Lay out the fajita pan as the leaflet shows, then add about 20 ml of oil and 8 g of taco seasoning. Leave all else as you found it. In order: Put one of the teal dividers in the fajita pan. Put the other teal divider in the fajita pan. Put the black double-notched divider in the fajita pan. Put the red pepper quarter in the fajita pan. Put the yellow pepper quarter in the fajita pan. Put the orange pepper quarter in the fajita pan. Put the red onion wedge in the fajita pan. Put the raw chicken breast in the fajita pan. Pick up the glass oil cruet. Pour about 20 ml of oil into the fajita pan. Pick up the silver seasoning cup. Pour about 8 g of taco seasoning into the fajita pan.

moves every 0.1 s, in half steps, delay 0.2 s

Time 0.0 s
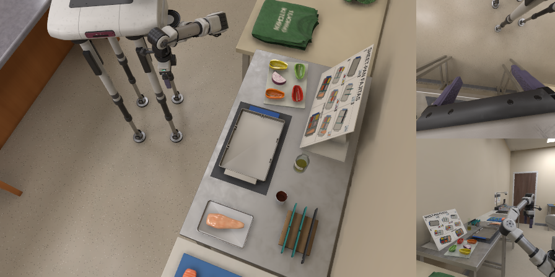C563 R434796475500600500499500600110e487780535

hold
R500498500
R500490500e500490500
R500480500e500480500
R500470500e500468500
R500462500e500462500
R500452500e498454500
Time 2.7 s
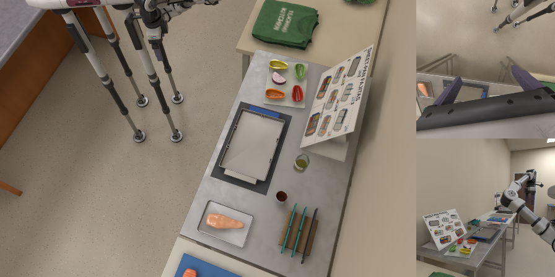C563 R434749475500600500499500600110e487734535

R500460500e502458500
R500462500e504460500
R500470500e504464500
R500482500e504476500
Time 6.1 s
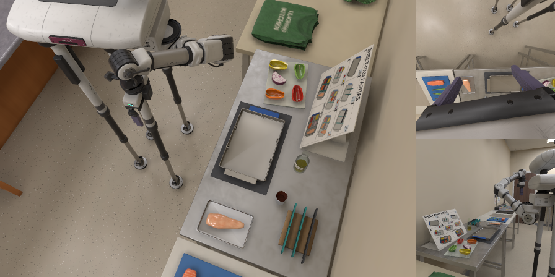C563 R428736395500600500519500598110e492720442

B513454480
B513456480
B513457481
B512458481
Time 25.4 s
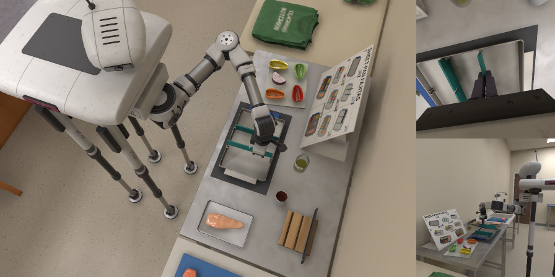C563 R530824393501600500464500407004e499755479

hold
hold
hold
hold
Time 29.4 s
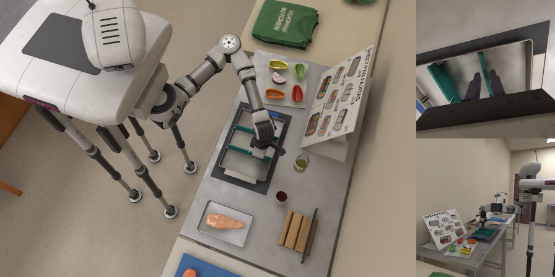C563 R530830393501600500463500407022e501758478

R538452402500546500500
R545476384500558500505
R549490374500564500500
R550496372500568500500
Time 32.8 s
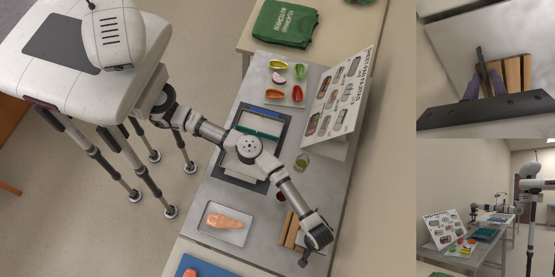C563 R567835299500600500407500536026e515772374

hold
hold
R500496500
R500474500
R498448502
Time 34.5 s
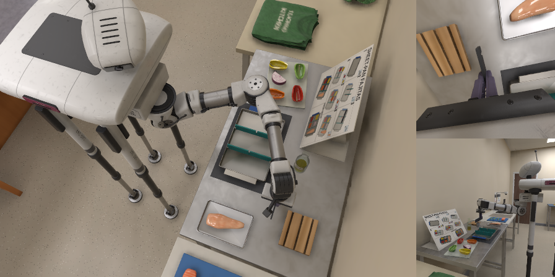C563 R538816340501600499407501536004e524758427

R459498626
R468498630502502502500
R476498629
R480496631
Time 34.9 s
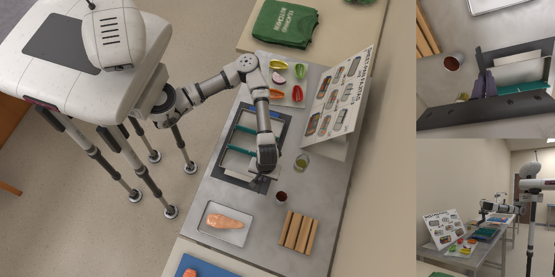C563 R529816365501600499407501536004e517758452

R480498631
R480502631
R483512615
R488520591
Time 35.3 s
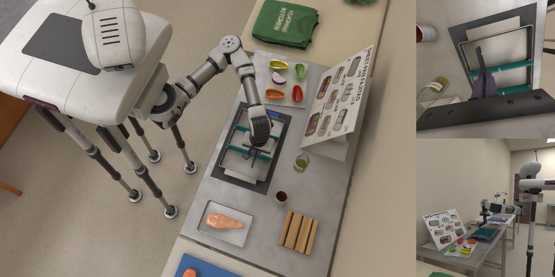C563 R525815392501600499407501537004e502758476

R492530556
R497534524
R498526506
R500512500
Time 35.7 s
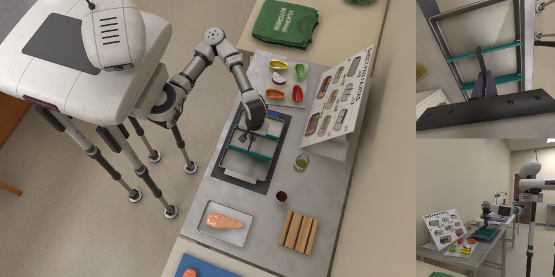C563 R522820408500600500407500537004e486762491

hold
hold
R500500500
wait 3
R502502500
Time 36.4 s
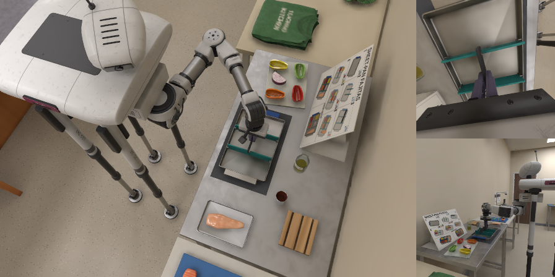C563 R522823408500600500407500537004e486764491

R502508500
R502512500
R500512500
R500510500
R500512500500498500500
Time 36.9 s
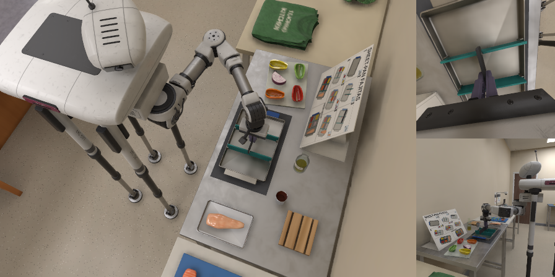C563 R523824408500600500407500537004e486764491

R500512500
R500512500
R500510500
R500510500
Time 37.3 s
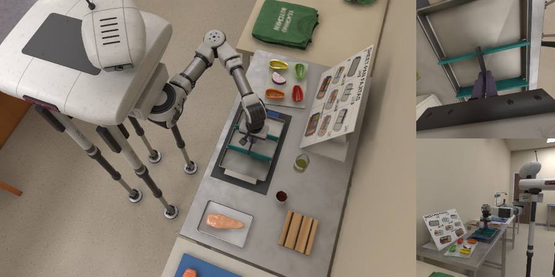C563 R523827408500600500407500536004e486766491

R500512500
R500512500
R500512500
R500512500
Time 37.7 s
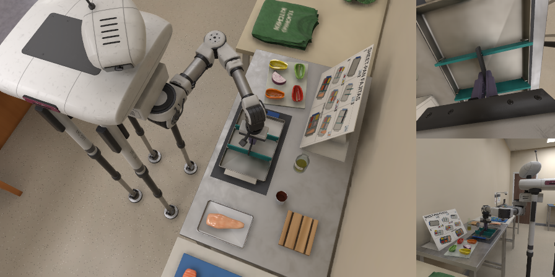C563 R523829408500600500407500536004e486767491

R500512500
R500510500
R500510500
R500512500
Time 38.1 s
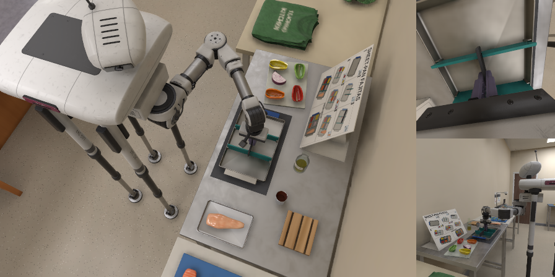C563 R523832408500600500407500537004e487768491

R500512500
R500512500
R500512500
R500510500
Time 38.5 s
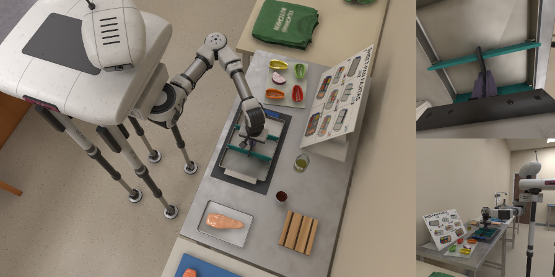C563 R523834408500600500407500537004e487769491

R500514502500500500500
R500500500
hold
hold
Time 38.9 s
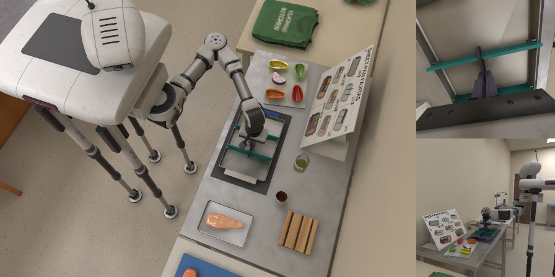C563 R523835408500600499407501537004e487770491

hold
hold
hold
R500500500500500500518
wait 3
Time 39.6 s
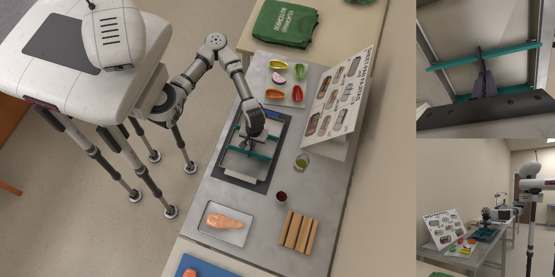C563 R523835408500600500407500537004e487770491

hold
hold
hold
R500486502
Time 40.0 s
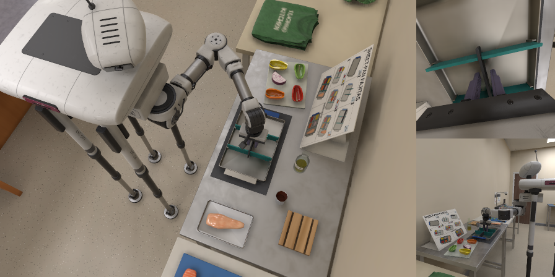C563 R523835408500600500407500537022e487770491

R500460502500500500505
R508436510
R523424523500496500521
R544432546500492500500
R565450571500488502520
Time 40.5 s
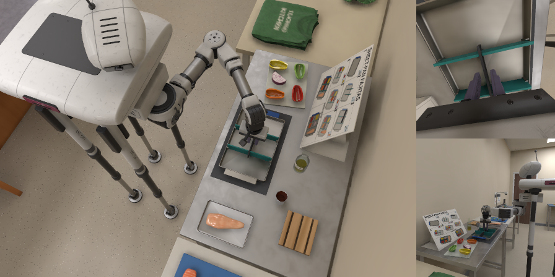C563 R523828409500600500407500537025e486766492

R580472587500484502500
R586486592500482500513
R586496592500482498500
R586498594502482498500
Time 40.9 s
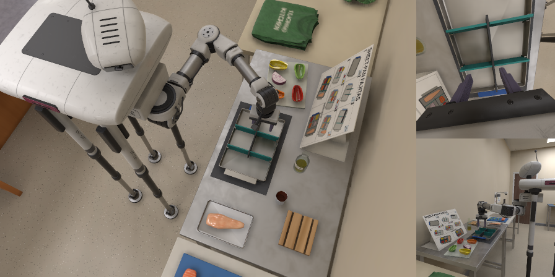C563 R535817422499600499404500529060e481761494

R586498596502482500500
R588498594502484500500
R588500594502484498500
R588500592502482498500
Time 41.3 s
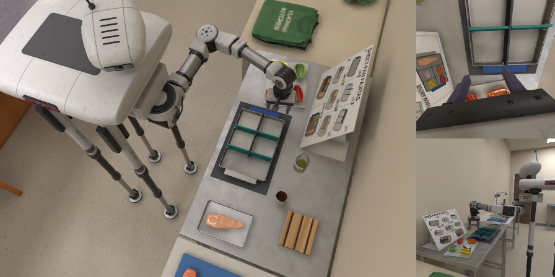C563 R553816441499600499401499517070e480761495

R584506590500484498500
R578516583500488498500
R557530562
R531538533
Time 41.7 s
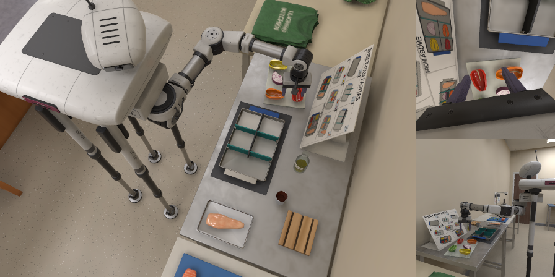C563 R570816460499600499400499505070e486762491

R513534511
hold
hold
R500500500502498500500
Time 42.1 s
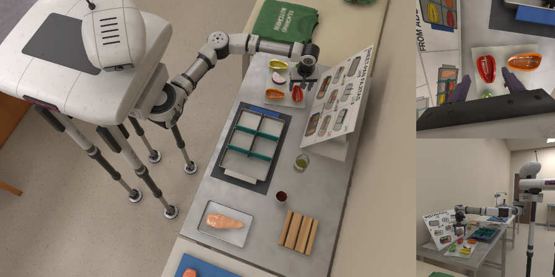C563 R578822468500600499400500502070e490766489

hold
R500500498500500500500
hold
R498512500500504500500
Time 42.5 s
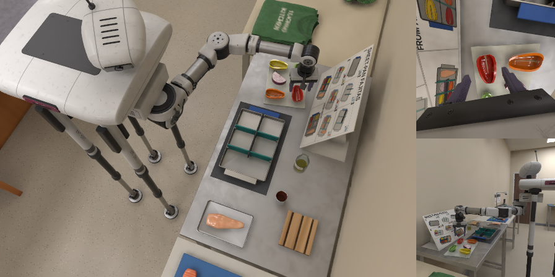C563 R578823469500600500400500502070e490766489

R496532500500506500500
R496546500500508500500
R496550498
R498546500500504498500
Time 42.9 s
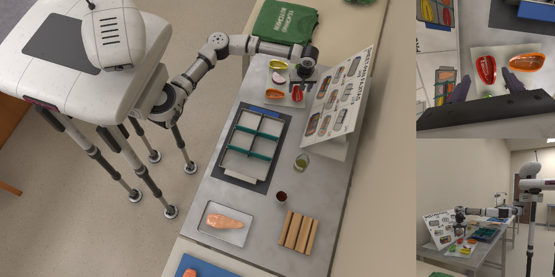C563 R578825468500600500400500504070e489767489

R500540500500502498496
R500528500500500500500
hold
hold
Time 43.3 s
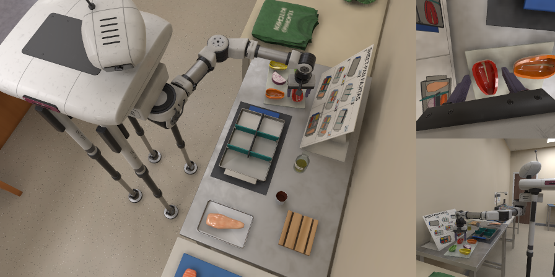C563 R577835468500600500400500507070e489772490

hold
R500500502500500500496
hold
R500500500500500500496
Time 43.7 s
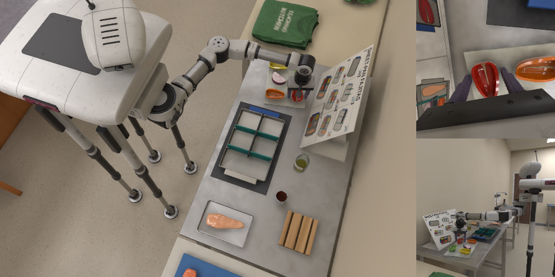C563 R577836468500600500400500507066e489773490

hold
R500500500500500500496
R500500500
R500500500500500500496
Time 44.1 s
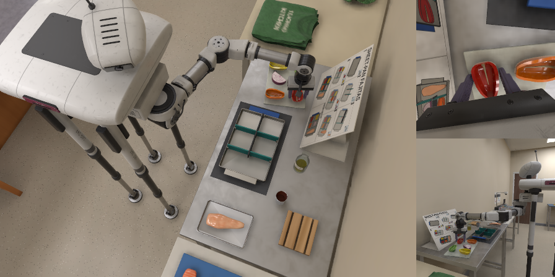C563 R577836468500600500400500507058e489773490

hold
R500500500500500500496
hold
R500500500500500500496
hold
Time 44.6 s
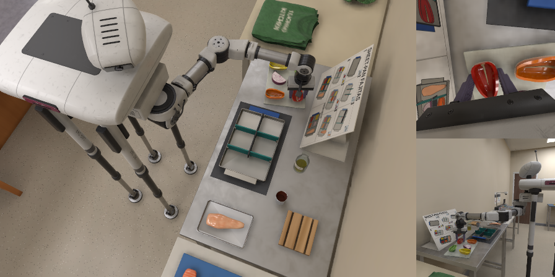C563 R577836468500600500400500507050e489773490

R500482500
R498456500500498500500
R492440496500486500500
R479440489500466500500e486474509
R469450483500450500500e481478513
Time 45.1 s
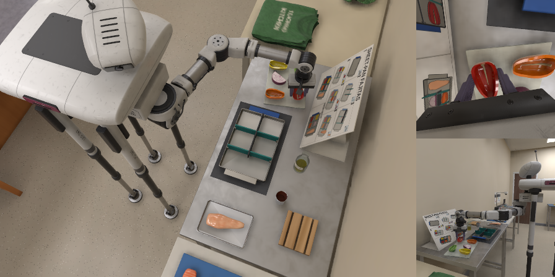C563 R577831468500600500400500506049e489771490

R461464482500438502500e475480515
R459474480498432502500e475484515
R457482478498432502500e469490517
R457488478500432500500
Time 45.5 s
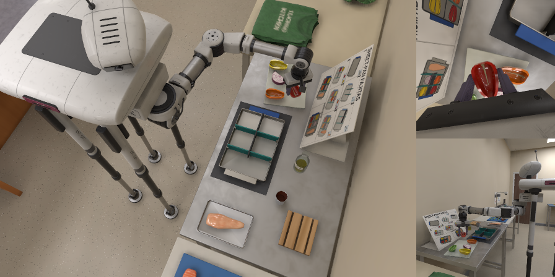C563 R571822465500600500405500469049e485765492

R455492478500432500500
R455494476500430502500
R455496478498430502500
R455498478500430502500
